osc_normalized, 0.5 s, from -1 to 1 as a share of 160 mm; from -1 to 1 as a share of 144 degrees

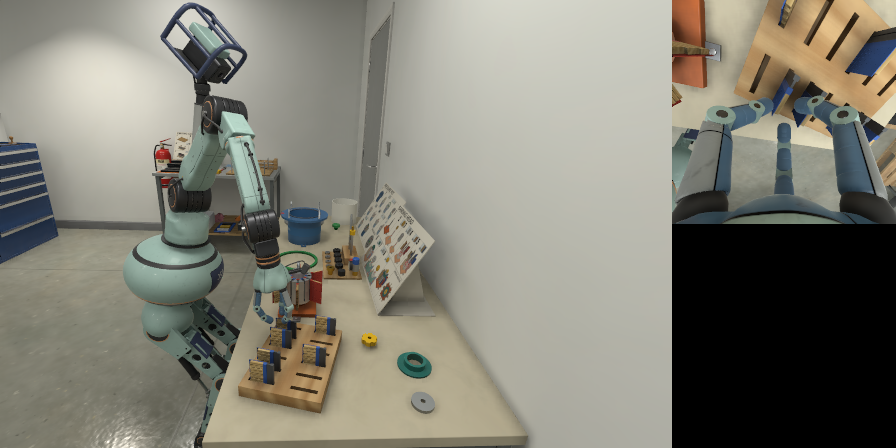R 322 -402 97, 16 -4 -99, -26 -97 0, 30, tips 0 -23 147, 20 11 147, -20 12 147. Base. Camera 407 -1137 612, 7 94 -33, 100 -6 5

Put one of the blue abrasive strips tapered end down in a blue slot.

[0.011, 0.011, -0.103, 0.000, 0.000, 0.002, 0.72, 0.000, 0.028, -0.006, -0.017, -0.017, -0.005, 0.016, -0.013, -0.006, 0.000, 0.000, 0.000]
